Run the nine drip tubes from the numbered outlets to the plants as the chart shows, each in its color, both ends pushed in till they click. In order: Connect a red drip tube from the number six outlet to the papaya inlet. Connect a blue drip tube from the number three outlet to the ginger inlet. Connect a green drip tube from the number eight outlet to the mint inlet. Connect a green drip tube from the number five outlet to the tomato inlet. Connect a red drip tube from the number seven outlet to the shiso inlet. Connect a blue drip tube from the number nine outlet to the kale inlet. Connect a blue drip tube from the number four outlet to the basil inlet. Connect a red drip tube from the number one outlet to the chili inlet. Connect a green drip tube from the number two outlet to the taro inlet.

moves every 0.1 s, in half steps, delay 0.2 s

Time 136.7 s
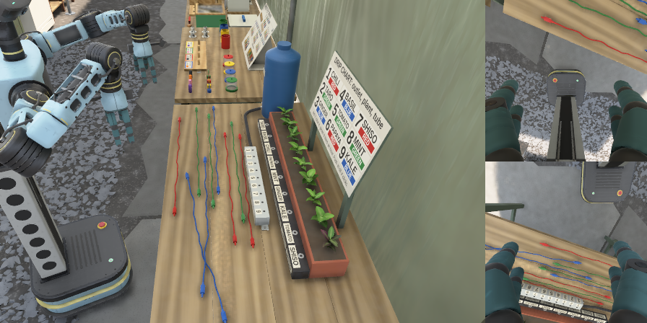C540 R413652474500600500456500590112t519434631i519566631m481566631r481434631e374632418 L410658578500600500544500410112t519566631i519434631m481434631r481566631e353627623

R496498501 L496498501
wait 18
R498494501e503496501 L498496501
R498484501e500484500 L498484501e502484499
R498466501e500466500 L496466501e502468499
R496446501e504454500 L496446501e501450497
R496430501e508444503 L496432501e500438496
R496430501e508442503 L496430501e500438496
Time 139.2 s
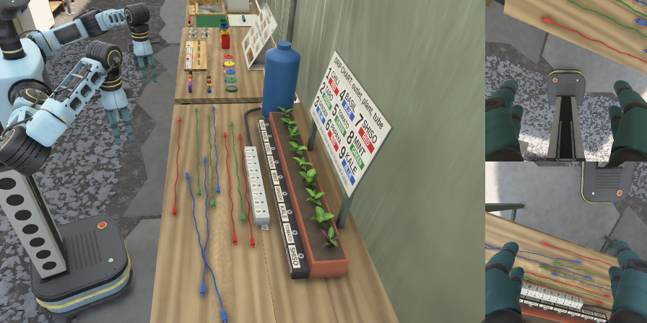C540 R413649474500600500456500590112t519434631i519566631m481566631r481434631e375628418 L410655578500600500544500410112t519566631i519434631m481434631r481566631e353624623

R496436501e505442502 L496436501e501440497
R496440501e503442501 L498440501e501442497
R496440501e500442500 L498440501e501442497
R496442500e500444500 L496442501e501444497
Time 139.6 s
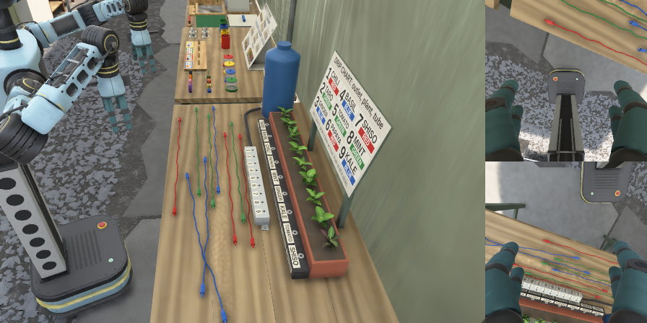C540 R413639474500600500456500590112t519434631i519566631m481566631r481434631e375619419 L410645578500600500544500410112t519566631i519434631m481434631r481566631e353614623

R496444500e500446500 L496444500e502446499
R496448500e502450499 L496448500e500446500
R496458501e497448497 L496458501e501452502
R496472501e497464499 L496474501
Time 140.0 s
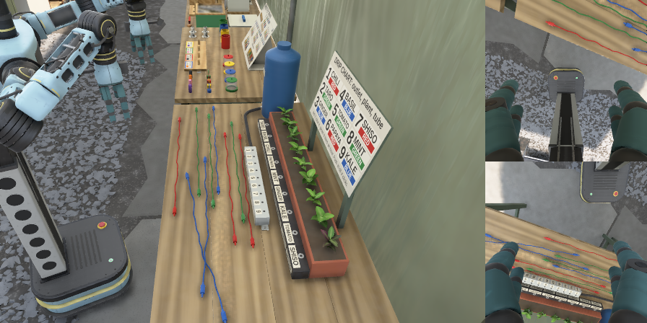C540 R413630474500600500456500590112t519434631i519566631m481566631r481434631e375610419 L410636578500600500544500410112t519566631i519434631m481434631r481566631e353605623

hold
hold
hold
R498498501
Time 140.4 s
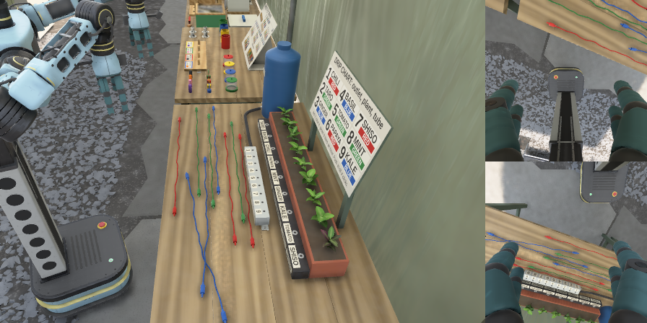C540 R413626474500600500456500590112t519434631i519566631m481566631r481434631e374606418 L410632578500600500544500410112t519566631i519434631m481434631r481566631e353602623

hold
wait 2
B504496497
B511489491
B519481484
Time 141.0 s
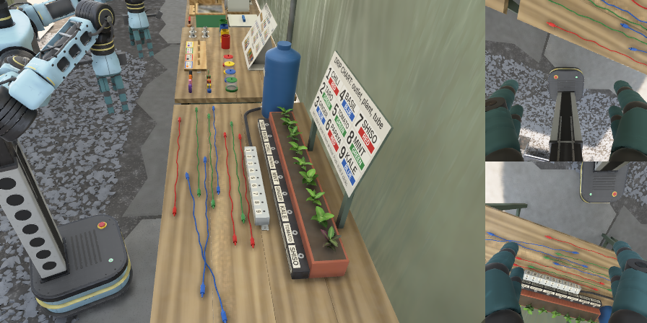C540 R413626474500600500456500590112t519434631i519566631m481566631r481434631e375606418 L410632578500600500544500410112t519566631i519434631m481434631r481566631e354602623

B526473477
B533466472
B538459467
B543454463
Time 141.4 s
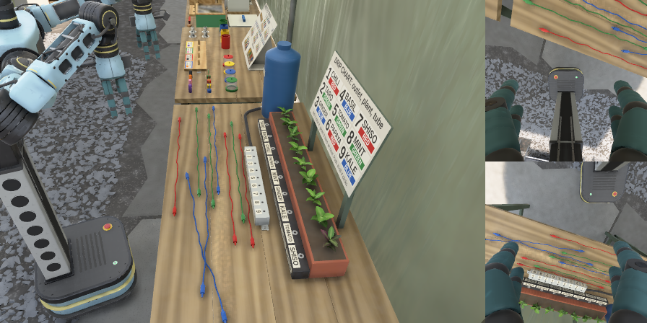C540 R421626466500600500460500592112t519434631i519566631m481566631r481434631e382606409 L423632569500600500539500408112t519566631i519434631m481434631r481566631e373602615

B546450459
B548449458
L497498499 B548448457
B548448458
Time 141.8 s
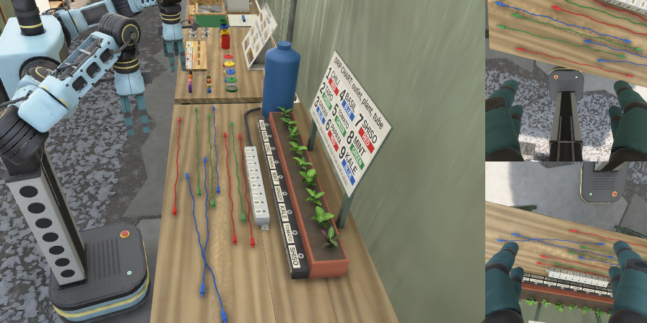C540 R439626443500600500470500596112t519434631i519566631m481566631r481434631e393606392 L452632546500600500529500404112t519566631i519434631m481434631r481566631e407602597

B546450459
B543454462
B539459466
B534465471
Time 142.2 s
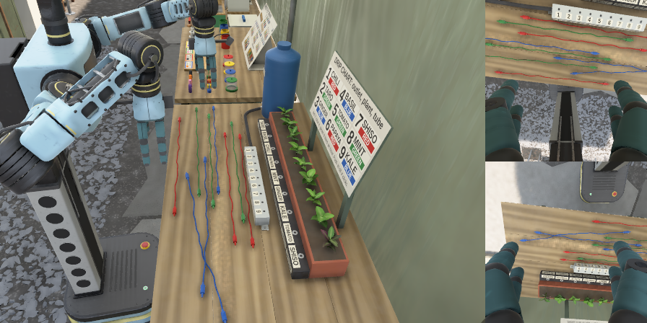C540 R454626417500600500482500598112t519434631i519566631m481566631r481434631e402606372 L480632517500600500518500402112t519566631i519434631m481434631r481566631e441601574

B527471477
B520479483
B512487489
hold
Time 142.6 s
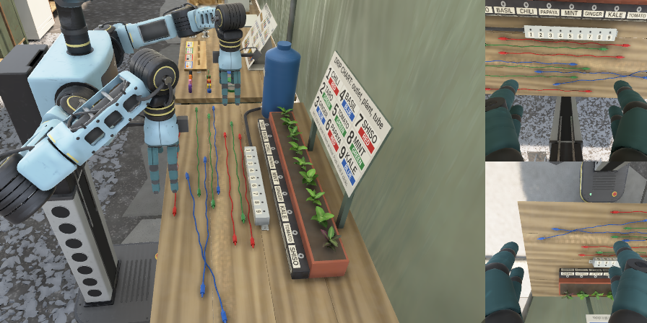C540 R463626399500600500490500599112t519434631i519566631m481566631r481434631e407606360 L496632497500600500510500401112t519566631i519434631m481434631r481566631e459601559

hold
hold
hold
hold
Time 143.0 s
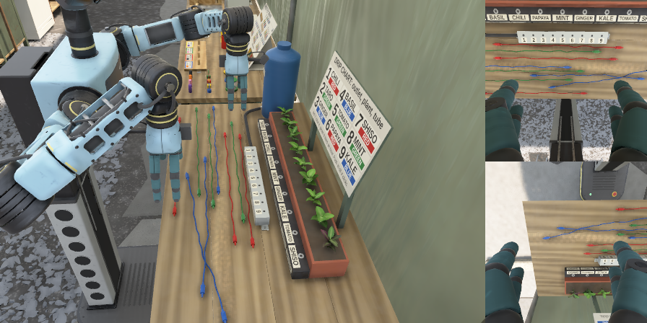C540 R464626396500600500491500600112t519434631i519566631m481566631r481434631e407606358 L498632494500600500509500400112t519566631i519434631m481434631r481566631e461602557

hold
hold
hold
hold
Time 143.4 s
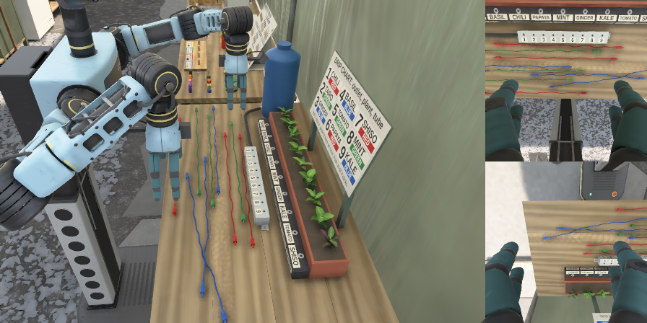C540 R464626396500600500491500600112t519434631i519566631m481566631r481434631e407606358 L498632494500600500509500400112t519566631i519434631m481434631r481566631e461601557

hold
hold
hold
R500508506t500508500i500492500m500492500r500508500 L501508508496492501500t500492500i500508500m500508500r500492500e496496512
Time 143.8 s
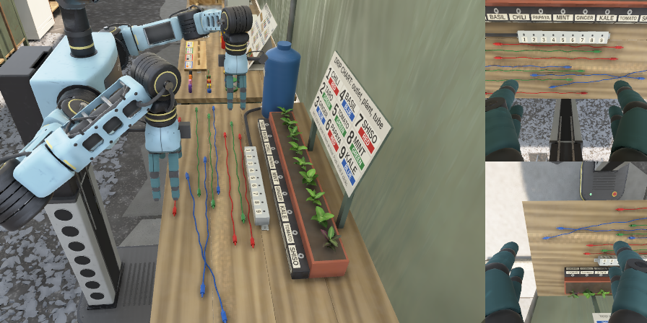C540 R463626397500600500491500600112t519434631i519566631m481566631r481434631e407606358 L498632494500600500509500400112t519566631i519434631m481434631r481566631e461601557

R503516514t500512500i500488500m500488500r500512500e504498500 L505518519494482500500t500488500i500512500m500512500r500488500e495504526
R508530522500502500500t500511500i500489500m500489500r500511500e503492501 L511536534488468502500t500489500i500512500m500512500r500488500
R516540530499504498500t500511499i500490499m500490499r500510499e504490500 L515550546484454504500t500489500i500511500m500511500r500489500
R520552537501514497500t500511499i500489499m500489499r500511499e507490502 L516568560481442507500t500489500i500511500m500511500r500489500
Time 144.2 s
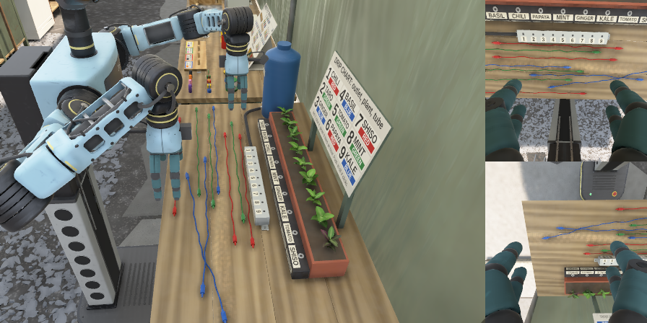C540 R464627397500600500491500600102t519441632i519559632m481559632r481441632e408606358 L498633495500600499512499401102t519559631i519440631m481440631r481560631e461601558

R525560544502524495500t500511493i500489496m500489496r500511496e515498501 L515580569479434508500t500489495i500511496m500511496r500489496
R526566546504532494500t500514486i500488489m500488489r500512489e521510499 L508590578480428510500t500489488i500511490m500511490r500489490
R527570550506536493500t500516483i500482482m500482482r500518482 L501596581481426512500t500484482i500515484m500515484r500485484
R527572550505538492500t500513486i500485484m500485484r500515484 L489600585482424513500t500486485i500515484m500515484r500485484
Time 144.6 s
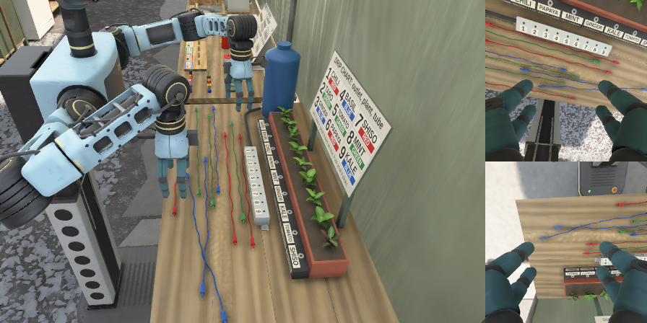C540 R468636402501600500499500600070t519458627i519544629m481544629r481456629e410605359 L501644504499599488543490410071t519543629i519456630m481456630r481544630e458610572

R528574551505538492500t500509491i500489488m500489488r500511488 L479604585480424516500t500490489i500512487m500512487r500488487
R528576551505540492500t500509496i500492493m500492493r500508493 L465604584479426519500t500491494i500509491m500509491r500491491
R529578553505542492500t500510498i500492496m500492496r500508496 L456604581477426519500t500491497i500508495m500508495r500492495
R531580554505544492500i500491498m500491498r500509498 L443600575474430523500i500509498m500509498r500491498
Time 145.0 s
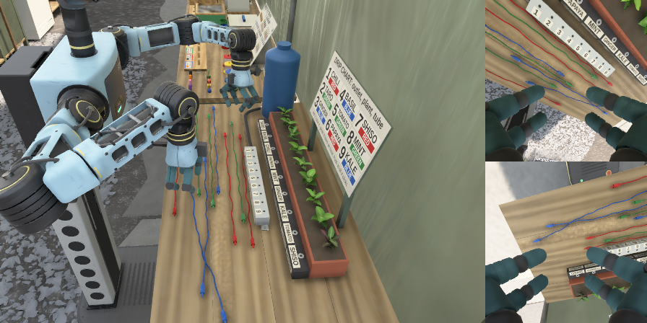C540 R473647410504600502518497598037t519474610i519527612m481527612r481473612e416611358 L500659516499597477575486436038t519526611i519472613m481472613r481528613e449619587

R531582554505546492500t500503499i500499499m500499499r500501499 L435594565471432524500t500495500i500508499m500508499r500492499
R531584554504546494500t500505498i500495497m500495497r500505497 L427580549462436525500
R531584553504548494500t500501500i500496500m500496500r500504500 L425564535456440525500t500497499i500504498m500504498r500497498
R530582551504546494500t500502499i500495498m500495498r500505498 L429542516449446524500t500499500i500501500m500501500r500499500
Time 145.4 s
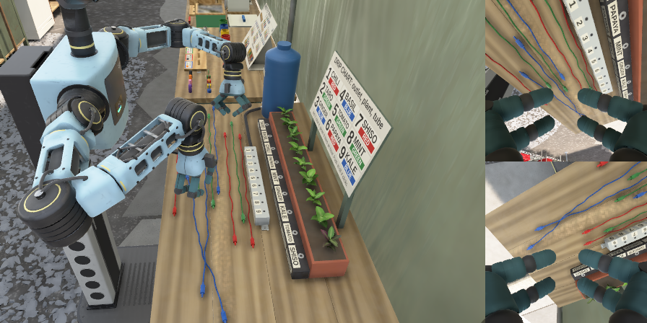C540 R478660418509600503541493591022t519483609i519521609m481521609r481479609e424623360 L492675527499593463595489470020t519518609i519482609m481482609r481518609e434626600

R528578547502544493500t500504497i500492496m500492496r500508496 L439522502444450521500
R527574543502540493500t500499501i500500501m500500501r500500501 L455500489440452516500
R525568538500538496500 L474482482437452513500
R524564534500534496500t500497502 L496464482435452510500
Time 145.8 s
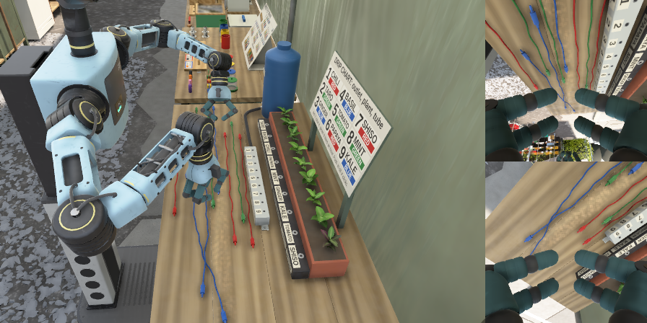C540 R483672425511599503561491579011t519487607i519514606m481514606r481486606e431635365 L482681529503580440600497501017t519516609i519483609m481483609r481517609e418628608

R522558530501532497500 L511454485436452507500
R519554527501528497500 L529446491438450506500
R517550523501526497500 L543442501440446506500
R517546521501524497500 L556444513444444504500
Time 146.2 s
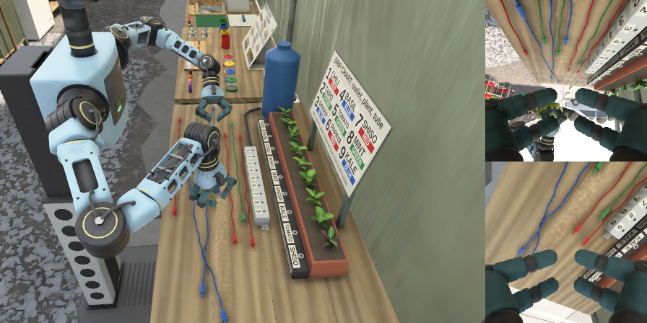C540 R487682431513599501574489566017t519484609i519517609m481517609r481483609e435643370 L481676525517557420596507526017t519517609i519483609m481483609r481517609e408627611

R516544520501524497500 L567448526446440505500
R514542520501522497500 L574456538452436508500
R513542518502520499500 L579464551455434511500
R513538517502520499500 L582476563458432514500
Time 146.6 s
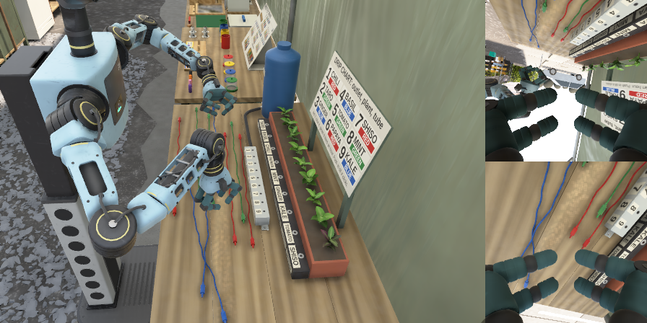C540 R490690434514599500582489556017t519484609i519517609m481517609r481483609e437648374 L490667527540533415585522549017t519517609i519483609m481483609r481517609e404627611

R512538515502518499500 L581486572461432517500
R509536514502518499500 L579502579465430522500
R509534514502516499500e508514514 L574514583468432527500
R509532512502516499500 L567530586472432532500
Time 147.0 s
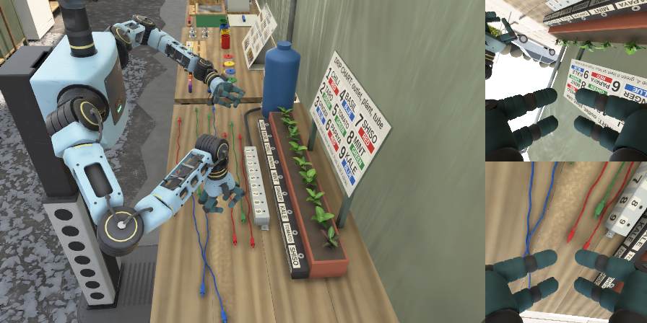C540 R492696437514599499588488546017t519484609i519517609m481517609r481483609e439652377 L503663537566520428561541568017t519516609i519483609m481483609r481517609e402629611

R509530512502514499500 L557540589473434536500
R509530512504514499500 L547552589474434540500
R508530510502512499500 L538562588473436542500e492568478
R507528508503512501500 L527572582475438546500e496564478
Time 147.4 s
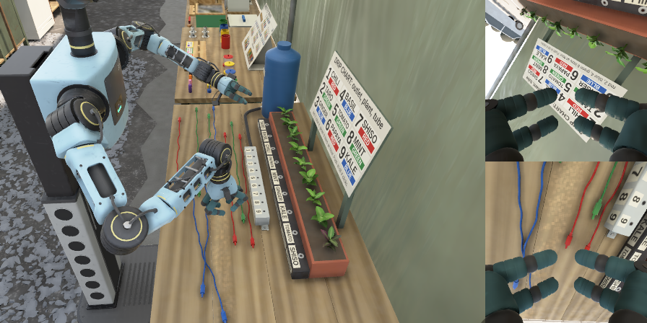C540 R494701439514599499591488539017t519484609i519517609m481517609r481483609e440654379 L513668551584524451527559576017t519516609i519483609m481483609r481517609e400636610

R507528508503512501500 L516580577475440548500e502558478
R507526506503512501500 L505586569477442552500
R505526507504512500500 L495588562477444553500
R505526507504512500500 L483590551476446556500
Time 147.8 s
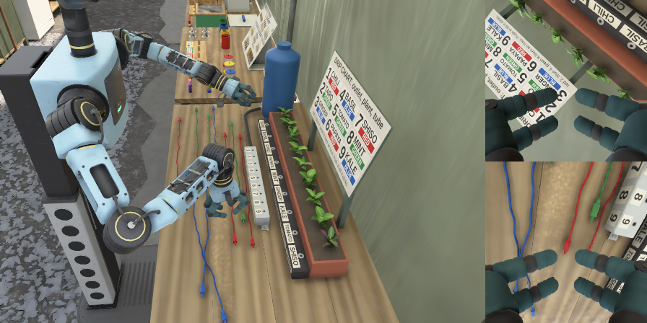C540 R495706440513599499594488533017t519484609i519517609m481517609r481483609e440656382 L518680564588540475487571569017t519516609i519483609m481483609r481517609e400644607

R504526505504512500500 L473590542477448558500
R504524505503510501500 L461590534478452560500
R504524505503510501500 L453588524478454562500
R504522505503510501500 L444584517479456563500
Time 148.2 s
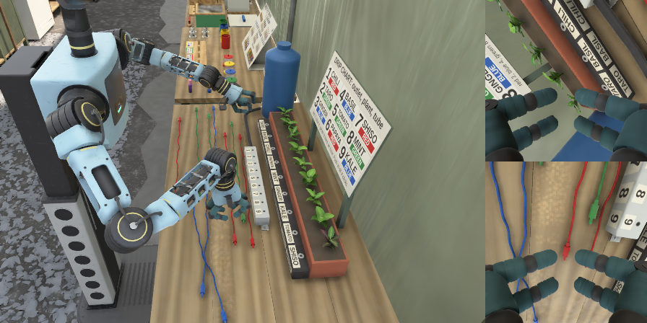C540 R496710441512599500596488526017t519484609i519517609m481517609r481483609e440658383 L515694573577563492449569551017t519516609i519483609m481483609r481517609e402649604

R503522503503510501500e495516515 L437578509482456565500
R503522503503510501500 L430570501482456567500
R501522502503508501500 L426562496484458566500
R501522502503508501500 L424550490485460563500
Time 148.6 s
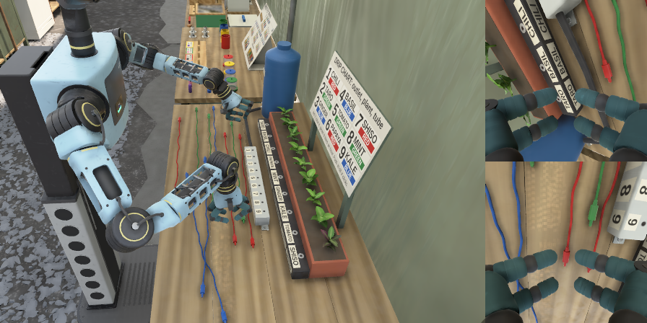C540 R497713442511599501597489521017t519484609i519517609m481517609r481483609e439660385 L507708576553585499419551528017t519516609i519483609m481483609r481517609e406653601

R500518500503508501500 L425542488488464560500
R500516500503508501500 L433528487491470555500
R500512500503506501500 L440520488492474548500
R500510500503506501500 L453512488495480538500
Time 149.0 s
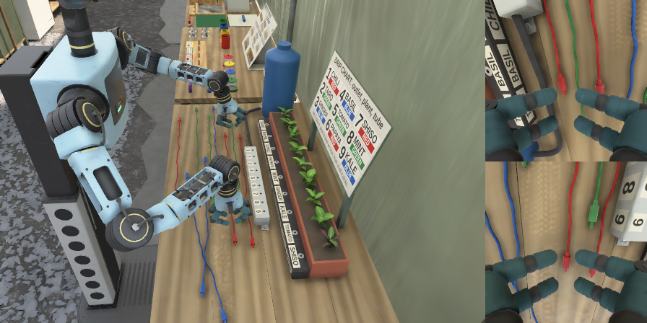C540 R498717443510599502598490516017t519484609i519517609m481517609r481483609e439662386 L495717575523597500403523506017t519516609i519483609m481483609r481517609e410656598

R500508500 L462508491498486529500
L476502494498492518500
L486500497
hold
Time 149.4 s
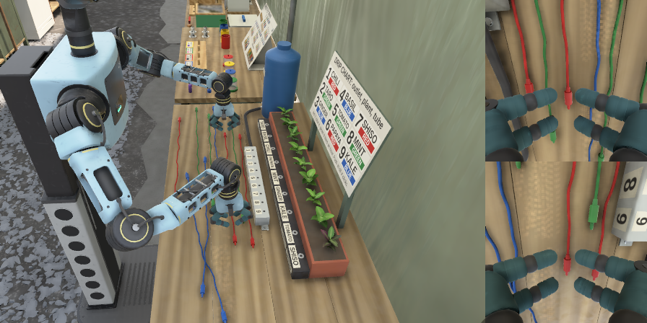C540 R498719443510600502599490513017t519484609i519517609m481517609r481483609e439662387 L487719573503600499400503495017t519516609i519483609m481483609r481517609e412657597

hold
hold
hold
hold
hold
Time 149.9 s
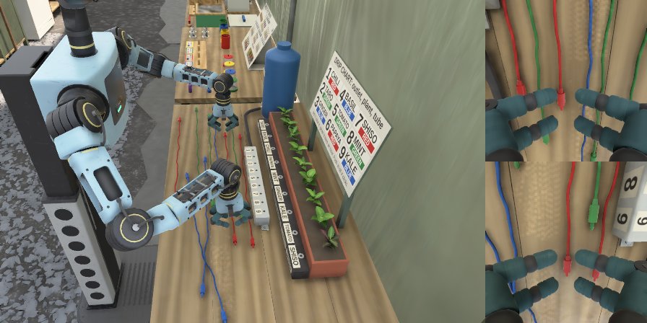C540 R498719443510600503599490513017t519484609i519517609m481517609r481483609e439662387 L486719573500600498400500494017t519516609i519483609m481483609r481517609e413657596

R496498500
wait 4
R508540493501504497500 L506540493500498500500
R517576489502508495500 L514574491501496502500
R517588489 L513586489
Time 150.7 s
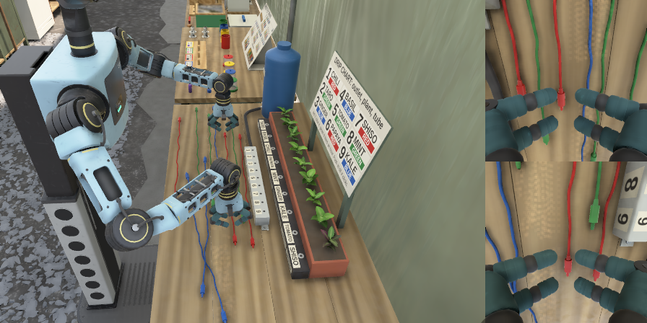C540 R498719443510599503599490513017t519484609i519517609m481517609r481483609e438662387 L486719573500600498400500494017t519516609i519483609m481483609r481517609e413658596

R512570493 L510570492502496499500
R503544497500502496500 L503544497
R497526499t500505500i500495500m500495500r500505500 L497526499t500495500i500505500m500505500r500495500
R496514500 L497512499
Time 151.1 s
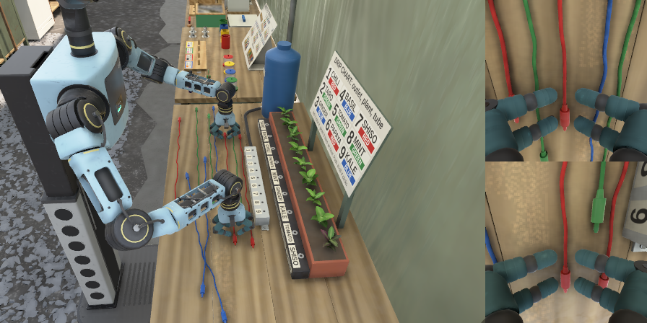C540 R500731441511599503599489510017t519484609i519517609m481517609r481483609e437665389 L488731572499600498400499492017t519516609i519483609m481483609r481517609e415662591

Rt500505500i500495500m500495500r500505500 L497506499t500495500i500505500m500505500r500495500
R500506500t500505500i500495500r500504501 Lt500495500i500505500r500495500
Rt500505500i500495500m500500499r500499501 Lt500495500i500505500m500499500r500501500
Rt500505500i500495500m500500499 L500504500t500495500i500505500m500499500r500501500
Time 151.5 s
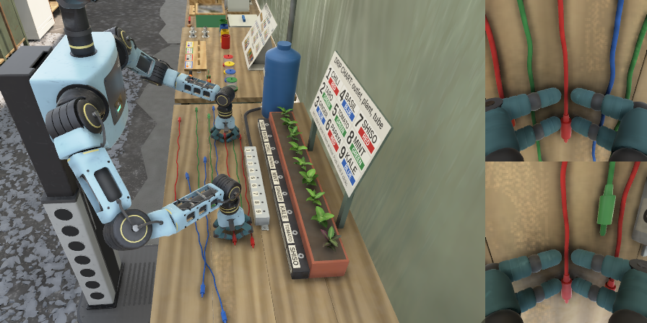C540 R500733441513599503599487509007t519489609i519512609m481513610r481488608e437666390 L488733572500600499400500491007t519511609i519488609m481487609r481513609e415662591

Rt500505500i500495500 Lt500495500i500505500
Rt500505500i500495499 Lt500495500i500505500
R500502500t500501499i500498498m500498499r500500501 Lt500499499i500502499m500502500r500498500
R500496500t500503498i500494496m500494497r500504499 L499496498t500497497i500506496m500506497r500494497
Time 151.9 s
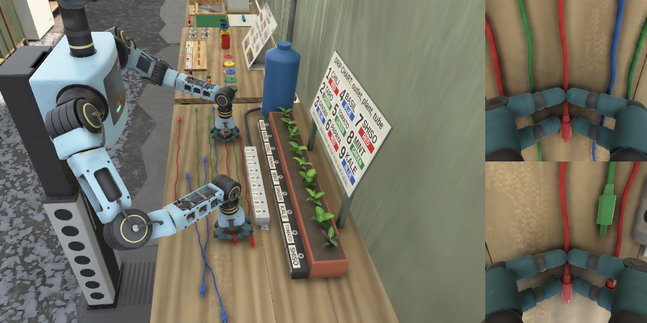C540 R500733441513599503599487510000t519494609i519508610m481514609r481488608e437666390 L488733572500600499400500491000t519506610i519492610m481486609r481513609e415662591

R500486500t500504496i500491493m500491495r500507496 L499486498t500495496i500509494m500509495r500491495
R500464500t500505496i500490493m500491495r500508496 L497464499t500494496i500509494
R497446499 L497446499m500508495r500492495
R497452499 L496452500
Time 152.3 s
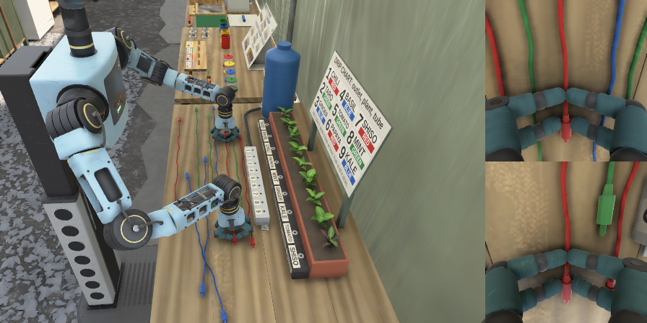C540 R500732442512599503599487509000t519494609i519508610m481512609r481489608e437665389 L488732572500600499400500491000t519506609i519493609m481488609r481512609e415662591

R497468497
L498486501
L500494500
hold
